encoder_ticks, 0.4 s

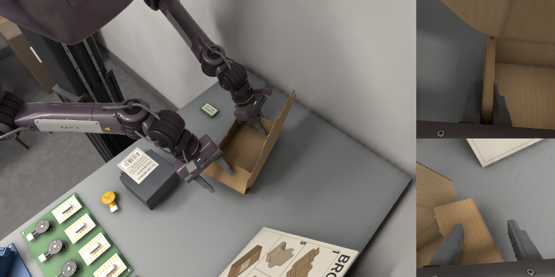R joints -17 10 -31 108 24 -50 39, 439 -88 98, 61 8 -79, -38 -84 -38, 56. L joints -14 14 -22 94 11 -41 17, 463 170 23, 60 -1 -80, -2 -100 0, 9. Torso joints 886. Base. Camera 567 -350 749, -28 46 -84, 87 49 -2
1851,2165,1698,3273,2318,1480,2497,56,1885,2207,1800,3115,2168,1580,2238,9,886,0,0,2048

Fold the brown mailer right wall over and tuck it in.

1888,2121,1630,3203,2406,1512,2478,56,1883,2209,1797,3111,2166,1600,2236,5,886,0,0,2048
